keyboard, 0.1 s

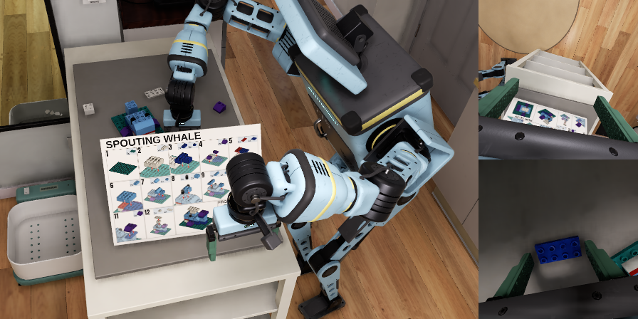R -104 1259 1202, 0 100 1, -100 0 -6, 75. L 60 915 594, 0 100 0, -95 0 -30, 110. Base. Camera 1296, 4 74 67, 100 -6 0

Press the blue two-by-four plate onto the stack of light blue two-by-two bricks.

R> f1 s1
